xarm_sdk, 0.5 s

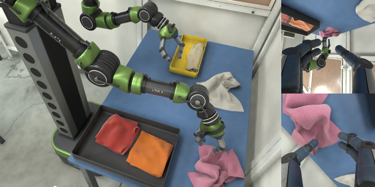R 774 -200 96, 12 -4 -99, -92 38 -13, 42, tips 0 -30 145, 12 29 147, -12 29 146. L 527 107 229, 50 -62 -60, 79 61 2, 30, tips 0 24 146, 12 -23 146, -12 -23 147. Base. Camera 687 -691 892, -25 61 -75, 93 38 0
right.set_servo_cartesian([774.2, -199.9, 95.6, -172.7, 0.6, -112.6])
right.set_gripper_position(284)
right.move_thumb(0.0, -30.1, 145.2)
right.move_index(11.5, 29.2, 146.6)
right.move_middle(-11.5, 28.9, 146.4)
left.set_servo_cartesian([526.6, 107.0, 229.1, 178.0, 52.8, 126.2])
left.set_gripper_position(203)
left.move_thumb(0.0, 24.3, 145.6)
left.move_index(11.5, -23.1, 146.3)
left.move_middle(-11.5, -22.8, 146.6)
base.move(0.0, 0.0, 0.0)

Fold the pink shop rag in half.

right.set_servo_cartesian([782.7, -203.0, 90.8, -172.9, 0.5, -113.4])
right.set_gripper_position(286)
right.move_thumb(0.0, -30.4, 145.3)
right.move_index(11.5, 29.6, 146.7)
right.move_middle(-11.5, 29.1, 146.3)
left.set_servo_cartesian([523.5, 113.5, 234.4, 180.0, 55.1, 129.3])
left.set_gripper_position(205)
left.move_thumb(0.0, 24.3, 145.8)
left.move_index(11.5, -23.5, 146.4)
left.move_middle(-11.5, -23.1, 146.7)
base.move(0.1, 0.1, 0.0)
